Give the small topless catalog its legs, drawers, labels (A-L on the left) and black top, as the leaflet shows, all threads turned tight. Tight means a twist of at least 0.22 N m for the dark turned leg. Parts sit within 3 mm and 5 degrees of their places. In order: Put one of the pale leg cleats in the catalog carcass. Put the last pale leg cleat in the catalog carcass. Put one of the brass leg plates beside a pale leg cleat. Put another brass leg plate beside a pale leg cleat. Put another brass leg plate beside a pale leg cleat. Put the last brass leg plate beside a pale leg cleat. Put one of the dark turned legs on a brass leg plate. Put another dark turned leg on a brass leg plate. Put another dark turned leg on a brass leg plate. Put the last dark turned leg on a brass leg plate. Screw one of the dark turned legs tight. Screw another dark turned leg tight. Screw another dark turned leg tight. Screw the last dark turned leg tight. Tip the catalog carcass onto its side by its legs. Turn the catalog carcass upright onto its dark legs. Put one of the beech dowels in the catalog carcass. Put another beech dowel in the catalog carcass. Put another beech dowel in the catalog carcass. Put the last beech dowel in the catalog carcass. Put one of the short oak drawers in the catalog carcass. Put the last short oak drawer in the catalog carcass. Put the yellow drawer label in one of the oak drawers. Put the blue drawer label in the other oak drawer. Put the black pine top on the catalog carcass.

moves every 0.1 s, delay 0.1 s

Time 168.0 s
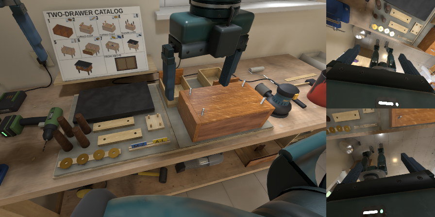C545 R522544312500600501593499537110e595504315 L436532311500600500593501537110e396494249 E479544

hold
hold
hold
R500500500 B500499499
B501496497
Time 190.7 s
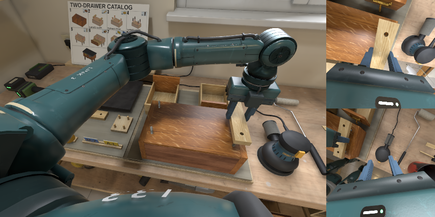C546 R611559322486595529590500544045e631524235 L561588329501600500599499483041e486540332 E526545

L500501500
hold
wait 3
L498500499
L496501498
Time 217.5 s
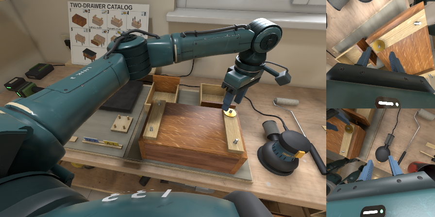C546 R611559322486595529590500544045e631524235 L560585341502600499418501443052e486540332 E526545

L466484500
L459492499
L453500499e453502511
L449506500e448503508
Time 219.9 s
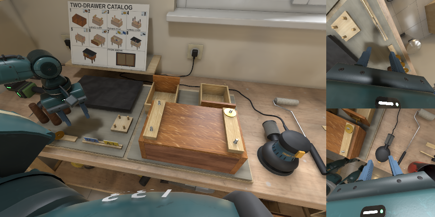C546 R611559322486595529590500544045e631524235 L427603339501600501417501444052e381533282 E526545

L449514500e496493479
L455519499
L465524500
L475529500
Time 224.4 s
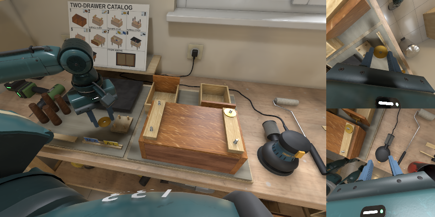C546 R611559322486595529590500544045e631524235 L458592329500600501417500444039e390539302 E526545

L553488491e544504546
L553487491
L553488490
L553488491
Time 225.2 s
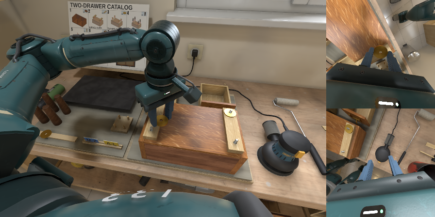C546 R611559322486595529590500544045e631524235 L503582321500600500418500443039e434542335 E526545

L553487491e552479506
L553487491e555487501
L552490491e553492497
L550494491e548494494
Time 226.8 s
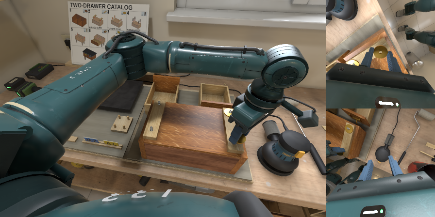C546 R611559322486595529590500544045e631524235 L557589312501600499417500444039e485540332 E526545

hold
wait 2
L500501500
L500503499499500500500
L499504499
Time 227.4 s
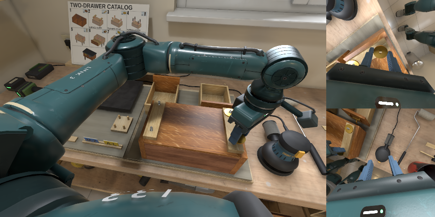C546 R611559322486595529590500544045e631524235 L557589311501600499417500444039e485540332 E526545

L499504500
L500505501
L500507500
L500508500
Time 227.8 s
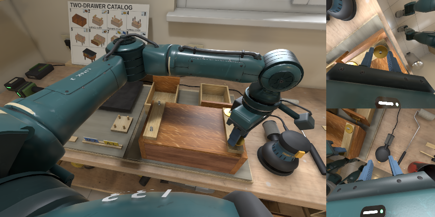C546 R611559322486595529590500544045e631524235 L557591311501600498417500444039e484541332 E526545

L500508500
L500506500
L500504500
hold
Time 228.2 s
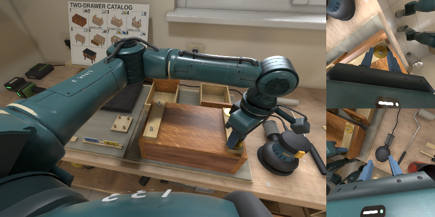C546 R611559322486595529590500544045e631524235 L557594311501600498417500444039e484543332 E526545

hold
hold
L500500500500500500513
hold
hold
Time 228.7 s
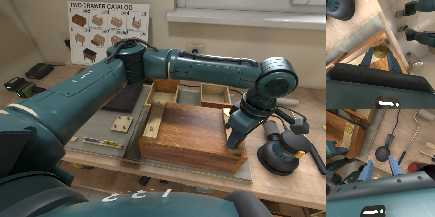C546 R611559322486595529590500544045e631524235 L557595311501600498417500444040e484543332 E526545

hold
L500496500
L499487500
L497478501
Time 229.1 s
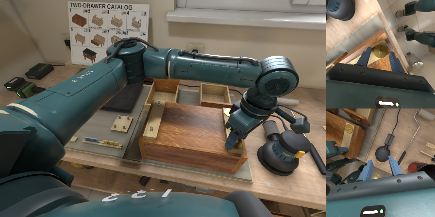C546 R611559322486595529590500544045e631524235 L557594311501600498417500444052e484543332 E526545

L493471502e494483504
L485470502e487483505
L477474504e479486507
L469482505
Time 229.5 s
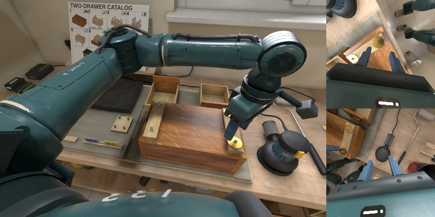C546 R611559322486595529590500544045e631524235 L552582312501600498417500444052e481538334 E526545

L463489506500500500500
L457495508
L451502509
L447506509
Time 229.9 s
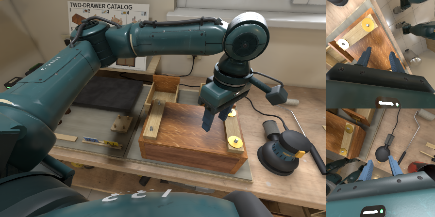C546 R611559322486595529590500544045e631524235 L536578315502600499417501443052e467535337 E526545

L447508509
L447509509
L447509509e443502491
L447509509
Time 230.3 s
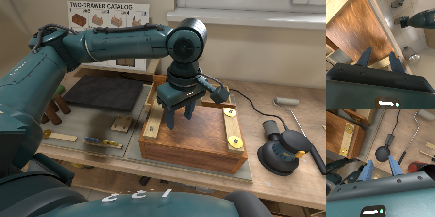C546 R611559322486595529590500544045e631524235 L513581319502600499418501443052e443538337 E526545

L447508509
L447509509
L447509509
L447508509
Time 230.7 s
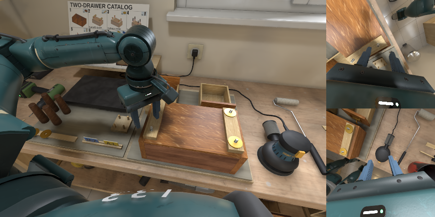C546 R611559322486595529590500544045e631524235 L493584322502600499417501444052e418540328 E526545

L447508509
L446509509
L447508509
L447508509
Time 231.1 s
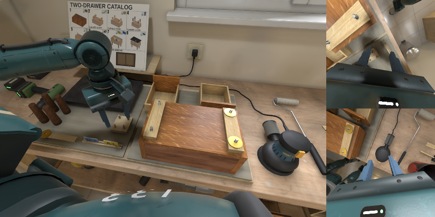C546 R611559322486595529590500544045e631524235 L467588327501600500417501444052e396540311 E526545

L447508509
L446509509
L447509509
L447508510e486494460
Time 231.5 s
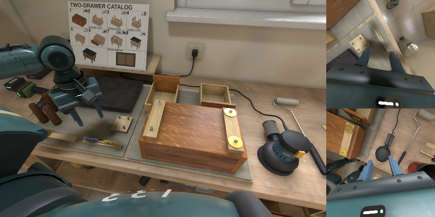C546 R611559322486595529590500544045e631524235 L445592330501600500418501443052e384536290 E526545

L447508510e490497465
L447508509e493496469
L447508509e495496474
L448509509e497496480
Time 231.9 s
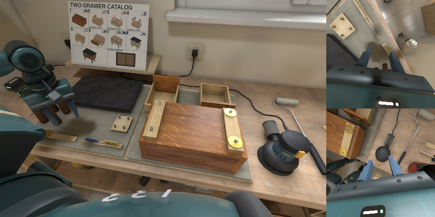C546 R611559322486595529590500544045e631524235 L422595334501600500417500444052e379534274 E526545

L448511509e498498485
L450514508
L456518508
L462523507
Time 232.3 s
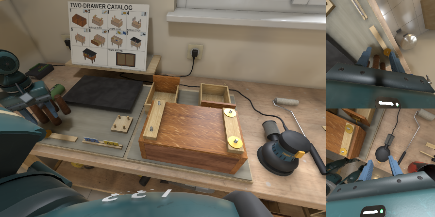C546 R611559322486595529590500544045e631524235 L400601338500600500417500444052e378533267 E526545

L469528506
L477532504
L485534503
L492527502
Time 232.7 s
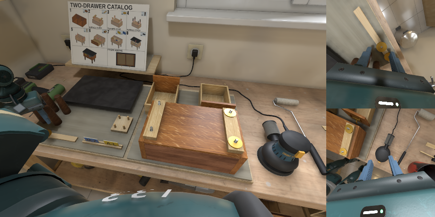C546 R611559322486595529590500544045e631524235 L389612340500600500417500444052e379533269 E526545

L497516501
L500507500
L500503500
L500501500
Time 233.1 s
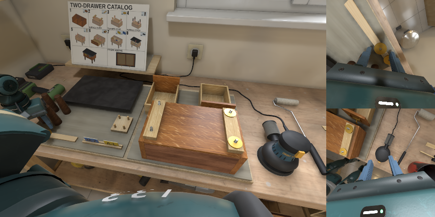C546 R611559322486595529590500544045e631524235 L387620341500600500417500444052e379534273 E526545

hold
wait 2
L501506500501500500500
L501512500e500504502
L500514500
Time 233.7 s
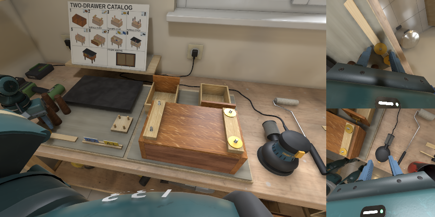C546 R611559322486595529590500544045e631524235 L387621341500600501417500444052e379534273 E526545

L500510501
L500506500
hold
hold
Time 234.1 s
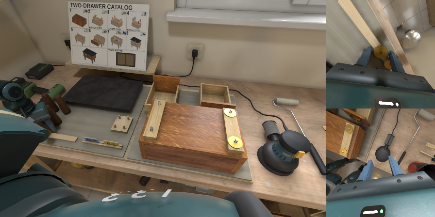C546 R611559322486595529590500544045e631524235 L387625341500600501417501444052e379535274 E526545

L500499500500500500460
L500500500500500500460
L500500500500500500460
L500501500500500500460
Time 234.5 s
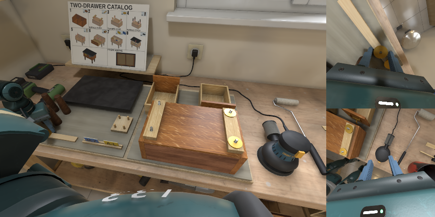C546 R611559322486595529590500544045e631524235 L387625341500600501417501444040e379535274 E526545

hold
hold
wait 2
L501492500
L505483500
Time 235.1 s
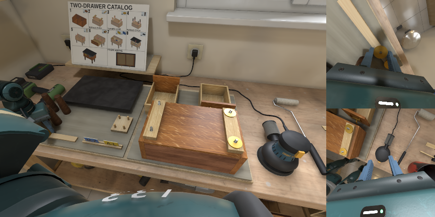C546 R611559322486595529590500544045e631524235 L387625341500600501417501444039e379535274 E526545

L517476502
L530474503
L542477504
L550481505
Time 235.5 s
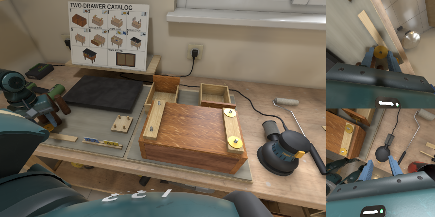C546 R611559322486595529590500544045e631524235 L396615342500600501417501444039e379534272 E526545

L553483506e503506517
L553484505e505509522
L554483505
L554483505
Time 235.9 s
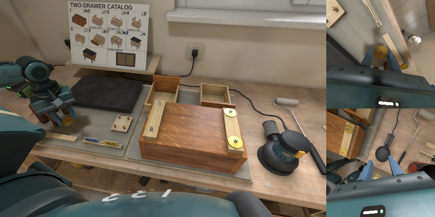C546 R611559322486595529590500544045e631524235 L418608344500600501417501444039e380536279 E526545

L553483506
L553483506
L553483505
L554484505
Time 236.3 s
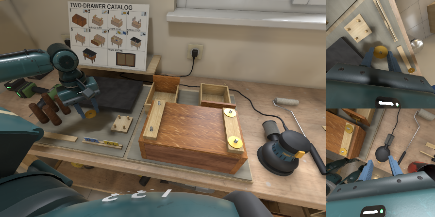C546 R611559322486595529590500544045e631524235 L441600346500600501417501444039e385538293 E526545

L553484506
L553483506
L553483505
L554483505e537498538
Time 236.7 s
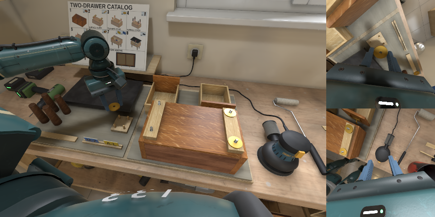C546 R611559322486595529590500544045e631524235 L464593348501600501417501444039e396540310 E526545

L553483506e540495535
L553483506e542494532
L552485505
L548488504
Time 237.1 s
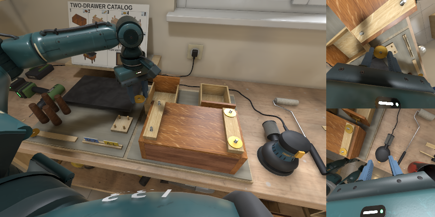C546 R611559322486595529590500544045e631524235 L487586351501600500417501444039e413539325 E526545

L538499504
L525509503
L511513501
L503509500
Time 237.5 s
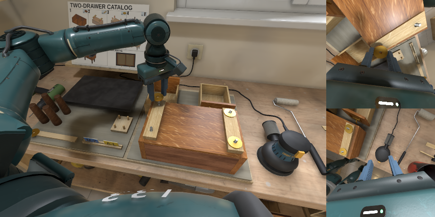C546 R610559322486595529590500544045e631524235 L501587352501600500417501444039e427539333 E526545

L500505500
hold
hold
L500500500
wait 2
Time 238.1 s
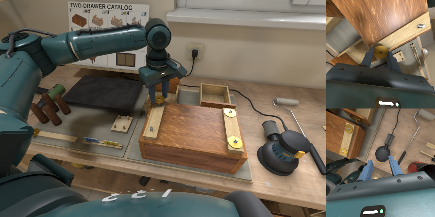C546 R611559322486595529590500544045e631524235 L501589352501600500417501444039e428540333 E526545

hold
L500502500
L500504500
L500505500
L500505500
L500506500
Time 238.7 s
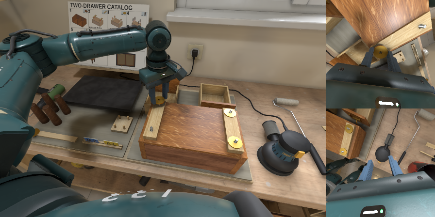C546 R611559322486595529590500544045e631524235 L501590352501600500417501444039e428540333 E526545

L500507500
L500507500
L500507500
L500506500
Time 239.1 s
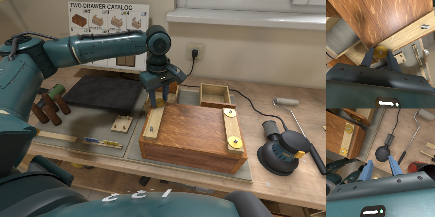C546 R611559322486595529590500544045e631524235 L501593352501600500417501444039e428541333 E526545

L500504500
hold
hold
L500500500
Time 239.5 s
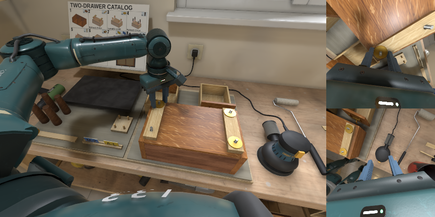C546 R611559322486595529590500544045e631524235 L501595352501600500417501444039e428542333 E526545

hold
L500500500500500500513
hold
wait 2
L500499500
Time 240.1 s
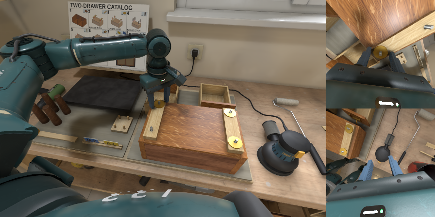C546 R611559322486595529590500544045e631524235 L501595352501600500417501444052e428542333 E526545

L499491500
L498482500500498500500
L491477500500495500500
L483476499500491500500
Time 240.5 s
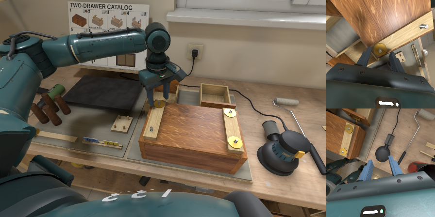C546 R611559322486595529590500544045e631524235 L500590352501600500419501442052e428541333 E526545

L473483498500486500500e476491490
L467491497500483500500e471494486
L463498497500481500500e468499482
L463502497499480500500e469502481
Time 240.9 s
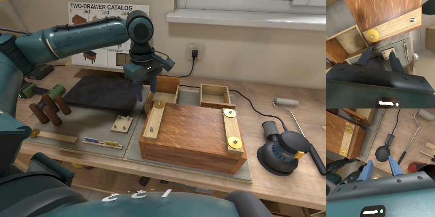C546 R611559322486595529590500544045e632524235 L489584351501600501433502426052e418538329 E526545

L463504497499480500500e470502480
L463505497500480500500e471501478
L463506497500481501500e472500477
L463506497500481501500
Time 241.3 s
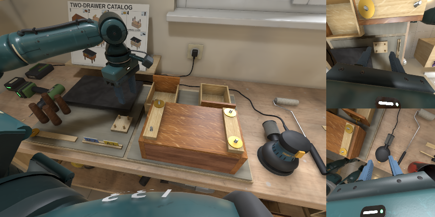C546 R611559322486595529590500544045e631524235 L473585350501600501458502409052e405538320 E526545

L463505497500480500500
L463505497500480500500
L463505497500481500500
L464505498500481500500
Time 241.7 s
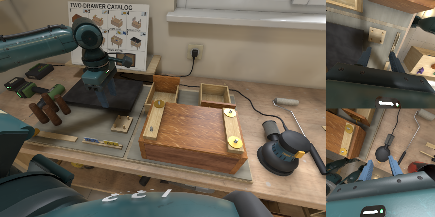C546 R611559322486595529590500544045e631524235 L457588349501600501485501401052e395538308 E526545

L464505498500481500500
L463505497499480501500
L463505497499480501500
L463505497500481500500
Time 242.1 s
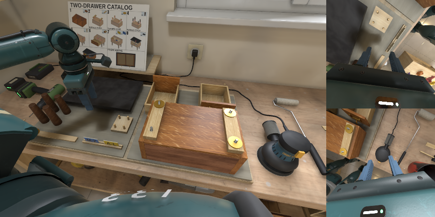C546 R611559322486595529590500544045e631524235 L441590347500600501514501401052e387538297 E526545

L463505497500481500500
L463505497500480500500e489500475
L463505497500480500500e492500476
L463505498500481500500e493500478
